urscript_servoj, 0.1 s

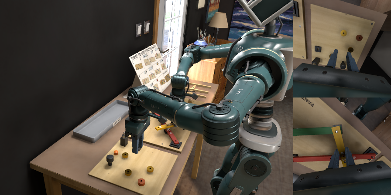R joints 77 -1 -100 94 -103 81 -133, 335 91 50, -1 0 -100, -76 64 1, 19. L joints 56 79 -66 109 81 -83 29, 389 400 99, 0 0 -100, 1 100 0, 28. Torso joints 493. Base. Camera 102 1058 642, 33 -84 -43, -92 -39 4
servoj([1.3448, -0.0094, -1.7440, 1.6385, -1.8049, 1.4156, -2.3275]) # right
rq_move(211) # right
servoj([0.9803, 1.3748, -1.1471, 1.9028, 1.4196, -1.4554, 0.5055]) # left
rq_move(190) # left
set_torso([0.493])
set_base([0.000, 0.000, 0.0000])

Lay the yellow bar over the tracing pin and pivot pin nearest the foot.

servoj([1.3442, -0.0060, -1.7450, 1.6423, -1.8063, 1.4138, -2.3271]) # right
rq_move(254) # right
